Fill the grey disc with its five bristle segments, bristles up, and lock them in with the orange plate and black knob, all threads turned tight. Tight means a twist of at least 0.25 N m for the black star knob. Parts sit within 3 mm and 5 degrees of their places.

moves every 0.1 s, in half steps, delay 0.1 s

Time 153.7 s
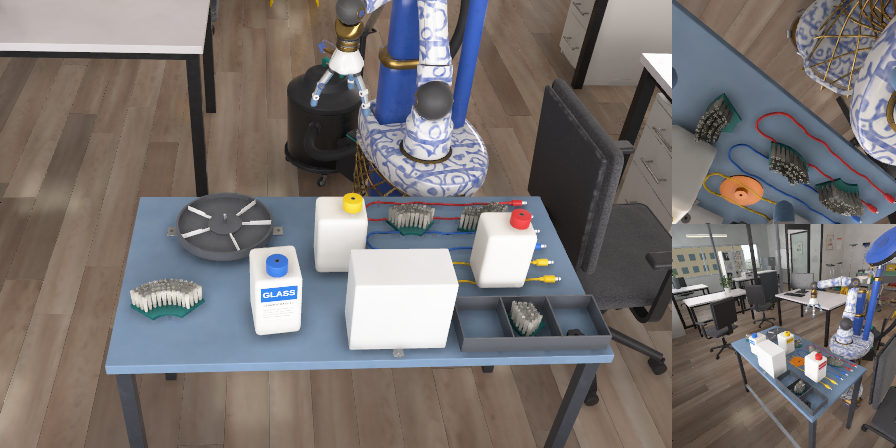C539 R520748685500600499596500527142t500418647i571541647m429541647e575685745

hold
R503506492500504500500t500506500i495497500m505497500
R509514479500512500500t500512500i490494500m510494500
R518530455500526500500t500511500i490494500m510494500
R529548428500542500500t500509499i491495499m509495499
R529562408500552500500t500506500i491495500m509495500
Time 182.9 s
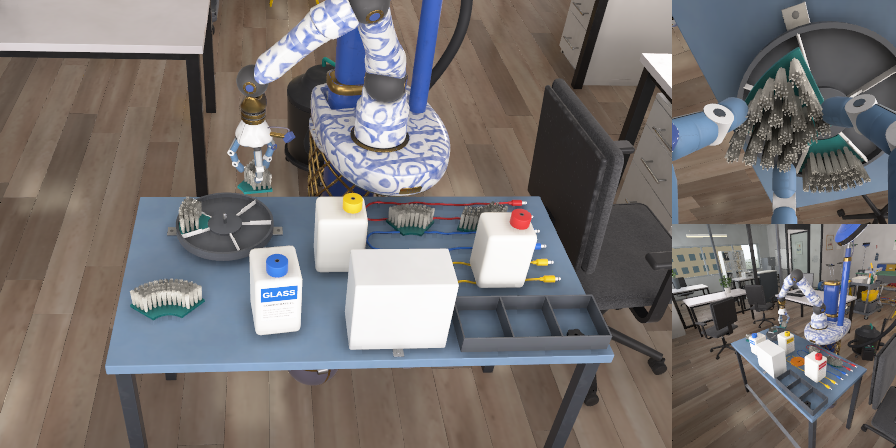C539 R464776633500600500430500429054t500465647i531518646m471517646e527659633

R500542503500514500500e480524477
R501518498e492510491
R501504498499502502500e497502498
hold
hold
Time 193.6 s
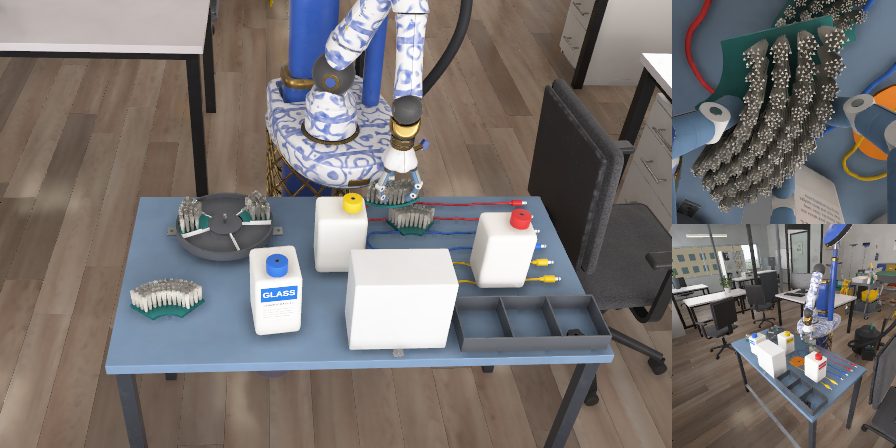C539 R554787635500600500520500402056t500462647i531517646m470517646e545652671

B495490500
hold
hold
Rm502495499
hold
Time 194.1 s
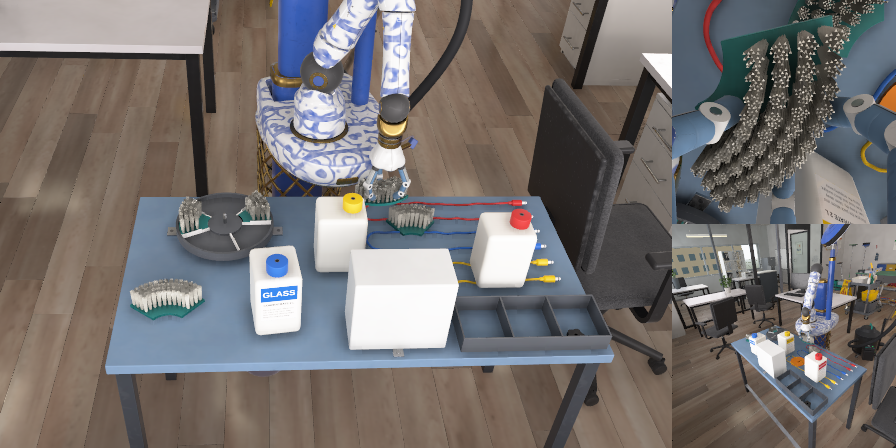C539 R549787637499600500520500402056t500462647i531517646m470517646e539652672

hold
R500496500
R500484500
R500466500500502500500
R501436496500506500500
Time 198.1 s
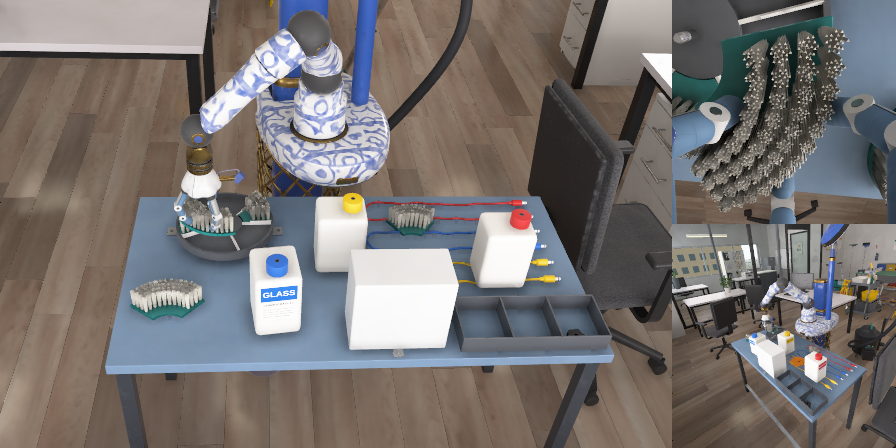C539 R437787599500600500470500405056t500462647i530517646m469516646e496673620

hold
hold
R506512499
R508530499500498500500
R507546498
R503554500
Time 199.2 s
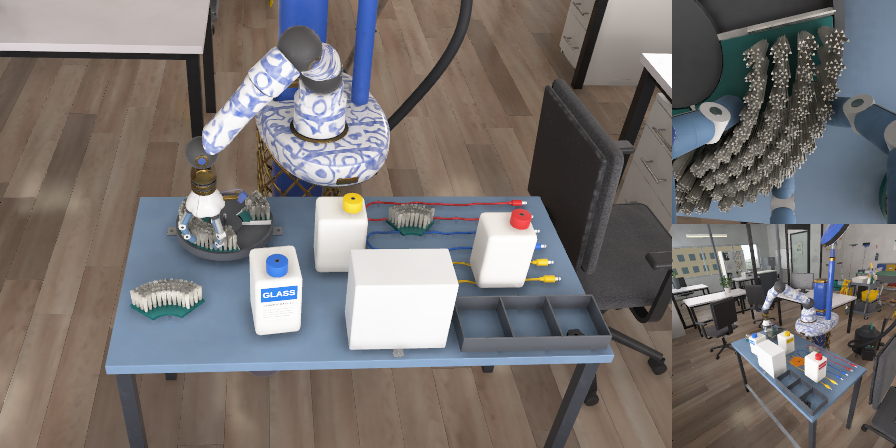C539 R439802599500600500471500404056t500462647i530517646m469516646e492680615

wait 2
Rt500505499i499497499m501498500
Rt500499500i499500500m501500500
Ri501500500m499500500
Rt500498500i502501500m498500500
Rt500498500m497501500
R500498500t500497500i503501500m497501500
R500486500t500495500i506503500m495503500
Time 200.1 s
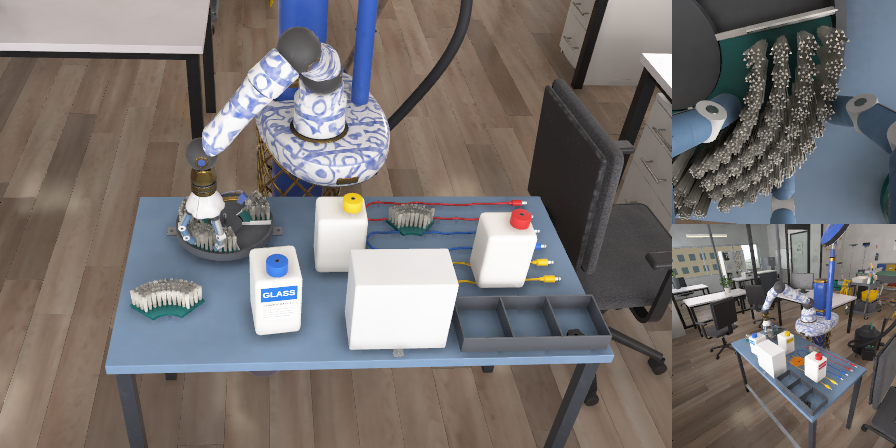C539 R439802599500600500471500404061t500459647i532518646m467518646e491680615

R500470500t500497500i505503500m495504500
R498444496500504500500i504503500e526478513
R491430483500510500500
R469446445500522500500
R448476411502532501500
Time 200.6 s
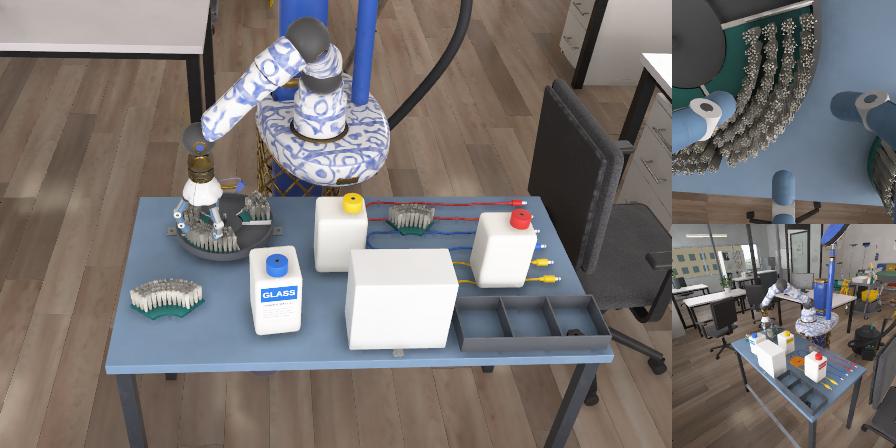C539 R437790596500600499465499406071t500456647i538521646m462521646e496676618

R437494389502538501500
R435500385499542502500
R435508385497542500500
R439518393497540500500
R460536428497532500500
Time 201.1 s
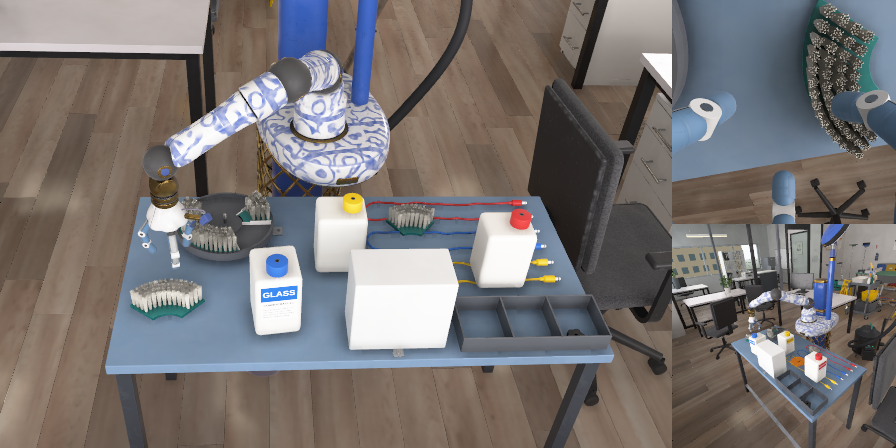C539 R421789567500600501434501425072t500456647i538522646m462522646e487695608

R482548465497522500500
R493534487496512502500
hold
R500502500
hold
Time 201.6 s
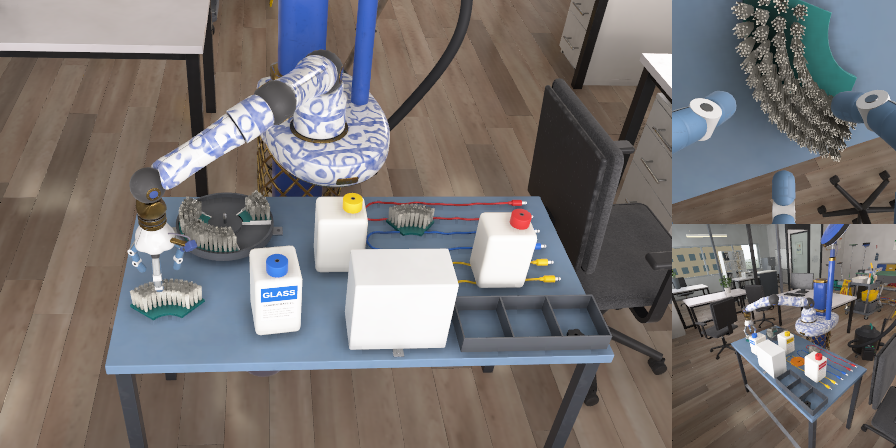C539 R417796559500600500424500435072t500456647i538522646m462522646e479708605

R502502501500500500500
R512514502
R519528502500502500500e517512491
R514544501
R506550499500502500500t500503499i498499500m502499500
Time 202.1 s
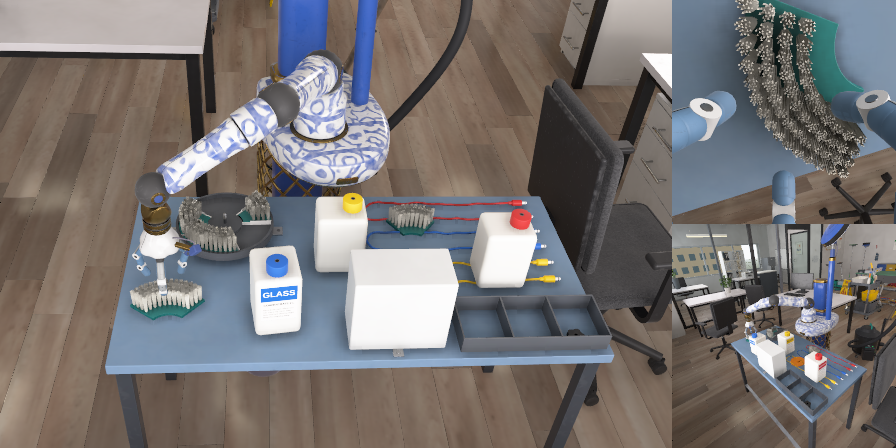C539 R420801560500600500424500435072t500456647i538522646m462522646e481708604

R502540501t500509499i493496500m507496500
R500520500t500512500i490494500m510494501
R502508501t500511500i490495500m510495500
Rt500500499i497499499m502499499
R500502500t500502499i493496498m504498498
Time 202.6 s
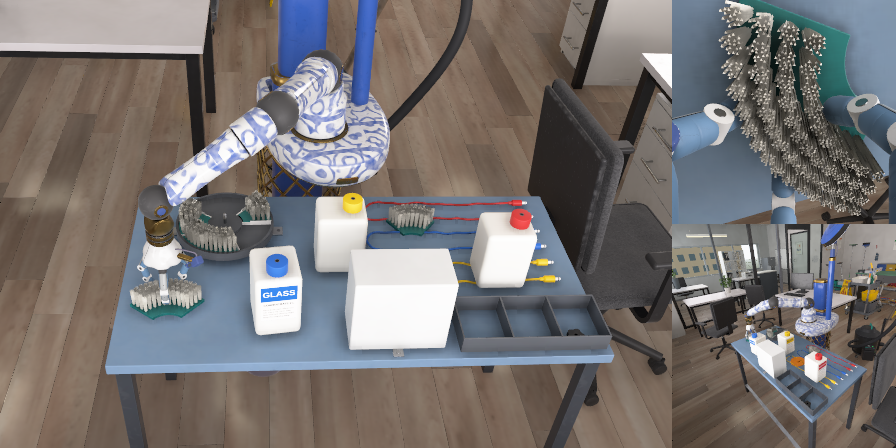C539 R420808560500600500423500436056t500465647i532519647m469517647e480713604

Rt500502498i493494497
Rt500507499i491493498m508497499
Rm508498499
hold
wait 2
R500488500
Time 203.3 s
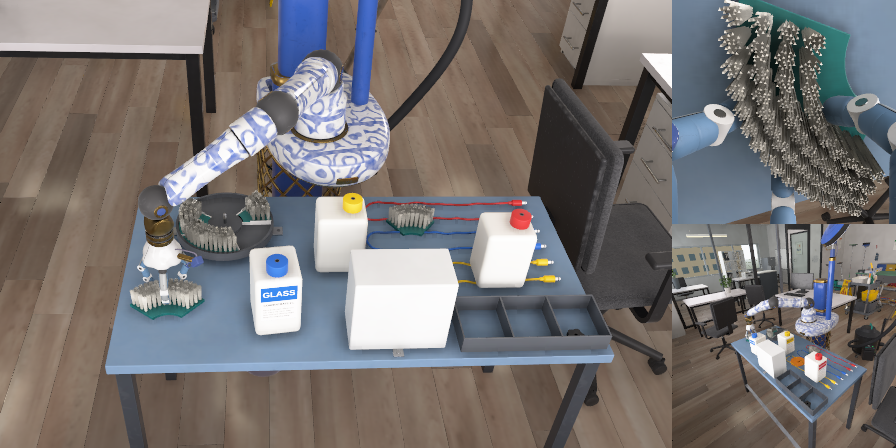C539 R420808560500600500423500436055t500466646i532519646m470516646e480713604

R500470503
R504436514
R508408532500498500500
R514406562e541412519
R523422590500498500500i490493497m507499498e549410526
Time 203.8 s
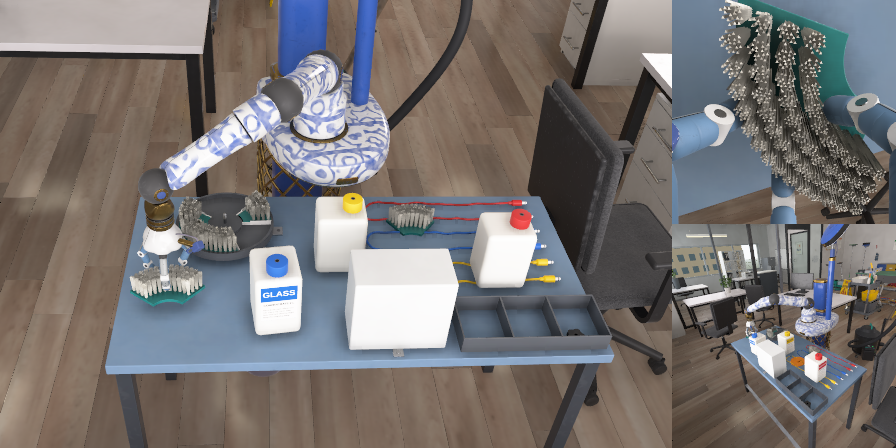C539 R421796563500600500424500435055t500466646i533519647m470516646e484703605

R528444609
R531462622503498500500
R532480627504496498500
R532490627e520436542
R532494627503498500500e515444542
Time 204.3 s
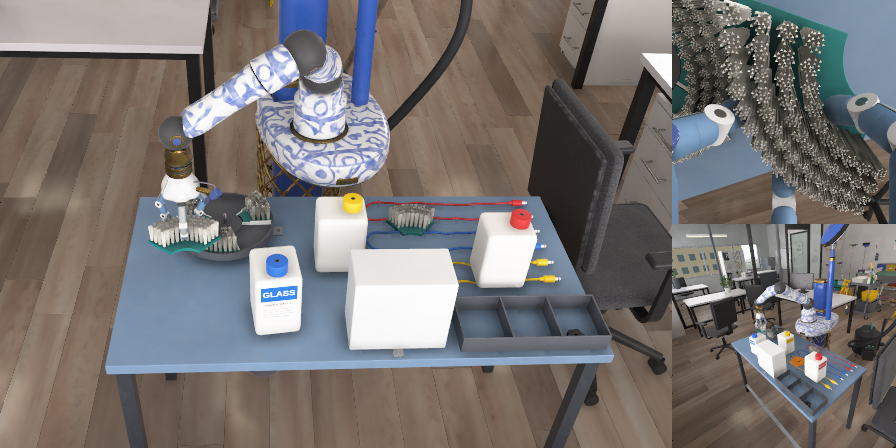C539 R428783592500600499425499434055t500466646i533518647m471517646e495679615

R532498627e508448545
R531502629501498498500e498452547
R532504627501498498500
R532506627503498500500m506500499
R532512620503498500500
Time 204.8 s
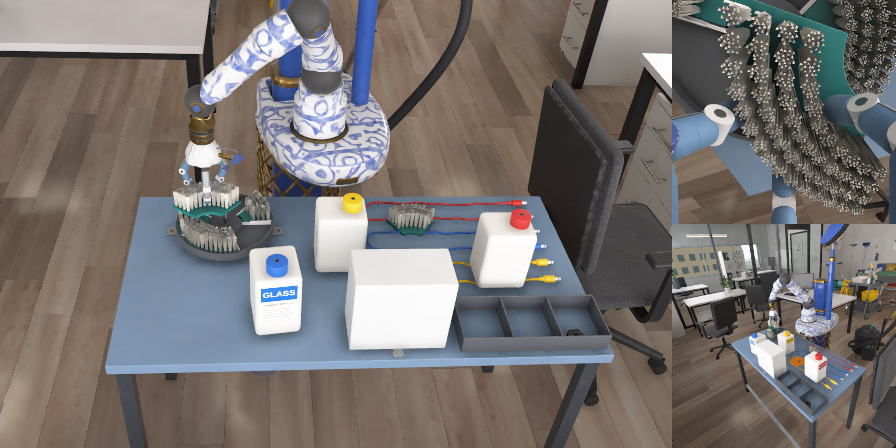C539 R436783626500600499426499432055t500466646i533518647m471517646e495665628

R524518593
R514522560
R506514528503498500500
R503504510
R500500503501500498500
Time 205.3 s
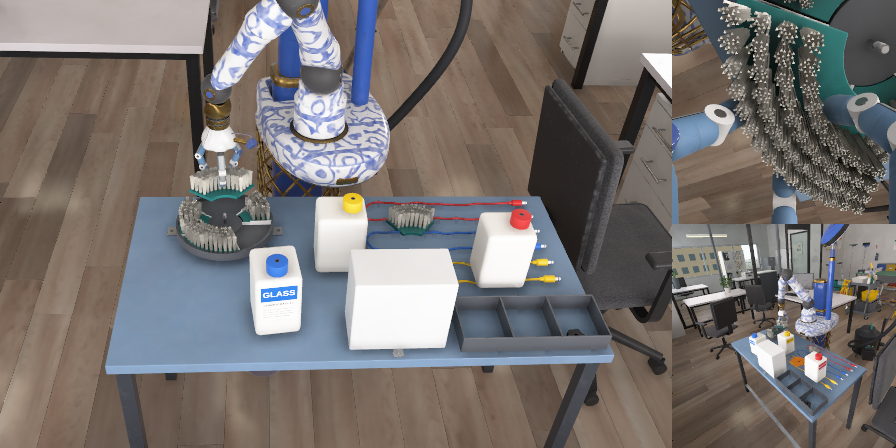C539 R441787647499600500428499431055t500466646i533518647m471517646e489659637

hold
hold
R499514502500502500500
R498530503500504500500e476518481
R498546503e462528477
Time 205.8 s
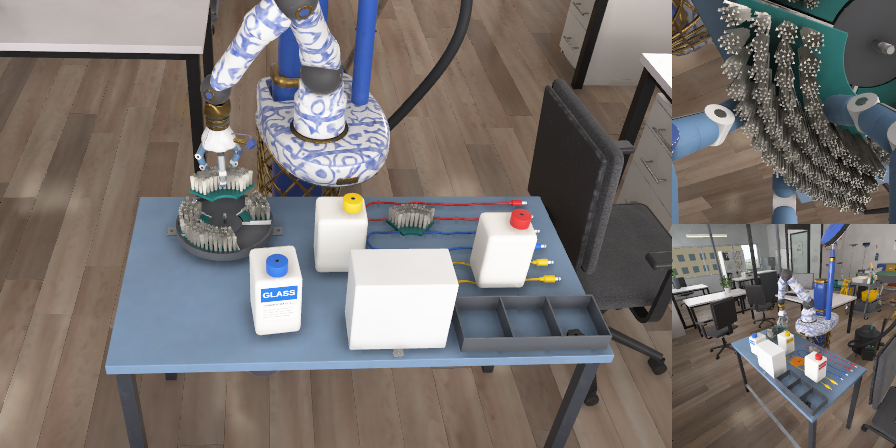C539 R441788647500600500427500432055t500466646i533518647m471517646e487660636

R499554502e453530478
R499546502
R499534502
R502520501
R500510500
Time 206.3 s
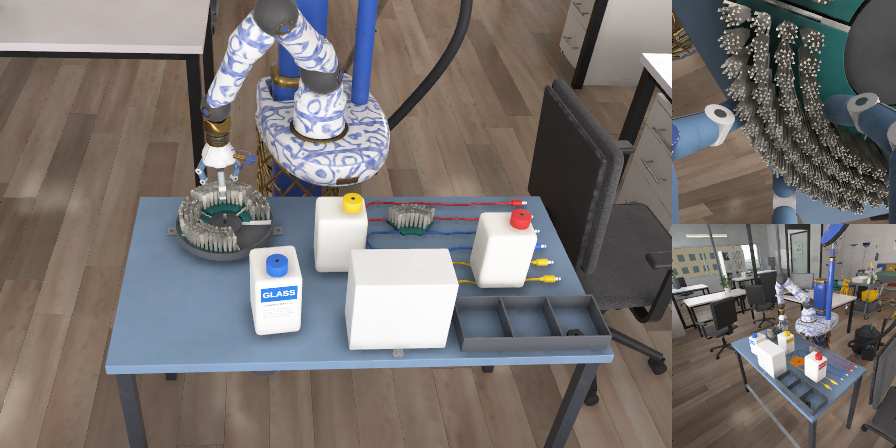C539 R440801647500600500426500433055t500466646i533518647m471517646e476668631

R500504500
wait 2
Rt500504499i493495498m504500499
Rt500501500i497498500m501500500
Rt500499500i501500500m499500500
Rt500499500i501501500m499501500
Rt500498500i501501500m498501500
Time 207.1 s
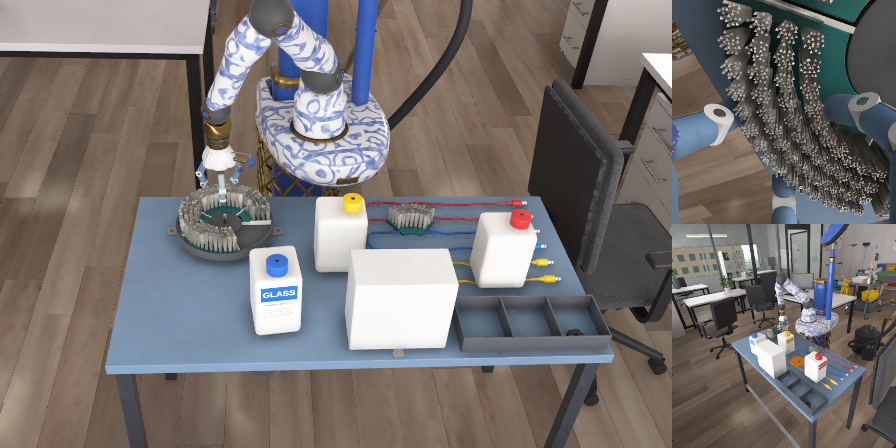C539 R440802647500600500426500433057t500464647i534519647m469517646e476668631

R501498498t500497500i502501500m498502500
R501490498t500493500i505503500m495504500
R500478500t500491500m494504500
R500452500t500494500i502502500
R498428499500496500500t500498500
R504404495500484500500
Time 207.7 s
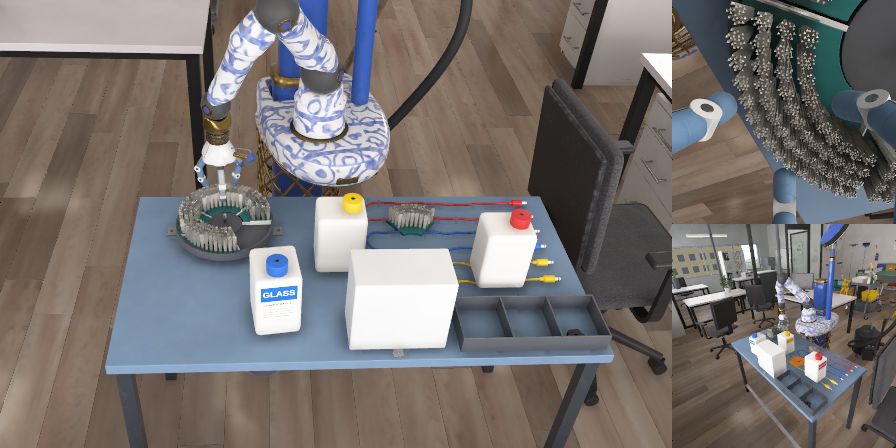C539 R440797647500600500426500433071t500456647i539522647m464521646e480665633

R507386491500472500500m499500500e594442559
R516380480500466500500e600446574
R527388466500464500500e592454583
R548416443503464500500
R568448424503464500500
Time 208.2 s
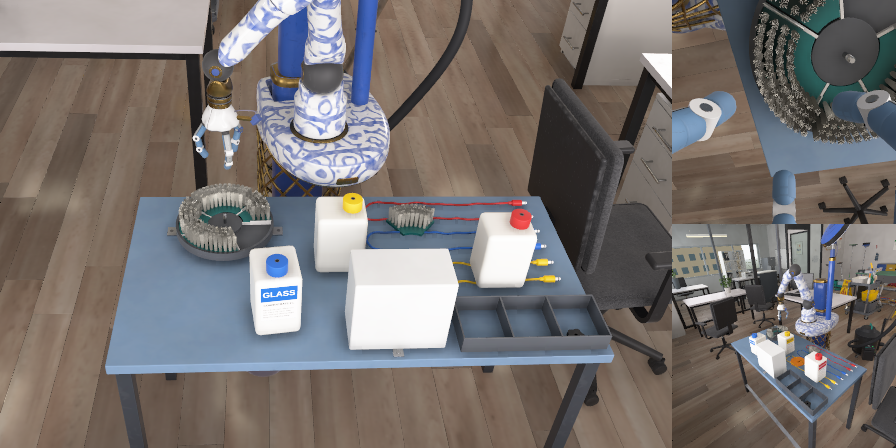C539 R444767643499600499445499417072t500456647i538522647m462522646e504650651

R587474413501464498500
R597492419501464498500e562504516
R607500429500464500500e563508517
R614500437498464499500e561506526
R618500448498464499500
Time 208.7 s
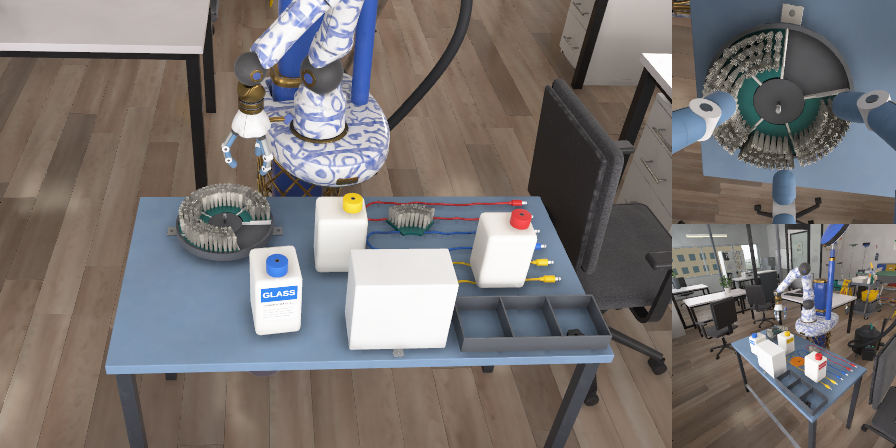C539 R467761623499600501475500403072t500456647i538522647m462522646e522650659

R622500456498462499500
R627500465500462497500
R627500478500464497500
R628500489500464497500e542508554
R630500503500462497500e538508558
